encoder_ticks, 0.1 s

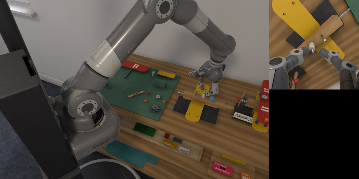R joints 4 42 -6 88 -5 58 -105, 677 -66 922, 2 7 -100, 26 96 7, 25, tips 0 -25 176, 30 124 157, 0 23 178, -30 125 157. Torso joints 772. Base. Camera -50 -518 1636, 40 63 -67, 84 -55 -2
2090,2527,1979,3047,1991,2713,848,25,0,-25,176,30,124,157,0,23,178,-30,125,157,772,0,0,2048

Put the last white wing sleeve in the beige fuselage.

2055,2501,1972,3055,1982,2732,896,28,0,-26,176,30,124,157,0,25,178,-30,125,157,772,0,0,2048
